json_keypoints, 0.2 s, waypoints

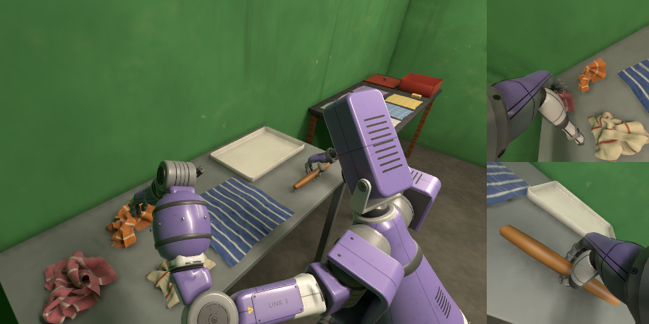R 471 -443 886, 0 0 -100, 100 -5 0, 29, tips 16 26 124, 21 70 125, 4 71 125, -13 71 122. L 544 364 1123, 0 0 -100, -98 -18 0, 96, tips 15 12 123, 21 -106 124, 4 -106 125, -13 -107 122. Base. Camera 5 653 1702, 53 -64 -56, -75 -66 5
{"right": {"points": [471.6, -442.8, 1006.0, 446.8, -441.4, 886.0, 496.1, -443.8, 886.0], "thumb": [15.7, 26.2, 123.9], "index": [20.8, 70.3, 125.0], "middle": [3.9, 70.8, 124.7], "ring": [-12.6, 71.0, 121.6]}, "left": {"points": [543.8, 363.8, 1242.8, 487.2, 353.5, 1122.6, 601.2, 374.7, 1123.0], "thumb": [15.1, 12.0, 123.1], "index": [21.1, -105.7, 124.2], "middle": [4.0, -106.2, 125.3], "ring": [-12.5, -106.9, 121.6]}, "base": [0.0, 0.0, 0.000]}

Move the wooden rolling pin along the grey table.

{"right": {"points": [481.9, -388.5, 1021.3, 464.2, -387.4, 901.4, 499.3, -389.1, 901.3], "thumb": [16.7, 40.7, 120.5], "index": [20.3, 60.4, 122.9], "middle": [4.0, 67.3, 123.8], "ring": [-12.3, 69.8, 121.7]}, "left": {"points": [544.4, 364.1, 1243.0, 487.1, 353.9, 1123.1, 601.4, 373.7, 1122.9]}, "base": [0.1, 0.3, 0.000]}
